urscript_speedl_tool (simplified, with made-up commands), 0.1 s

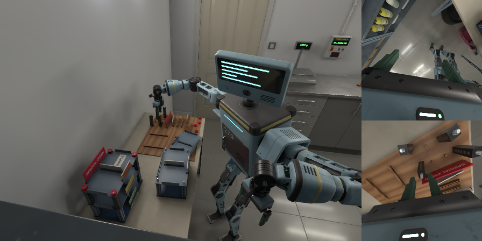R -189 876 1370, 0 100 0, 40 0 92, 32. L 276 714 410, 0 100 0, -37 0 93, 110. Base. Camera 1032, 0 58 82, 100 0 0

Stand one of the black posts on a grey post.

right: speedl(in_tool([-0.005, 0.002, 0.074, 0.00, 0.00, 0.00]), a=5)
right: rq_move(181)
left: speedl(in_tool([0.000, 0.000, 0.000, 0.00, 0.00, 0.00]), a=5)
left: rq_move(0)
set_base([0.000, 0.000, 0.00])
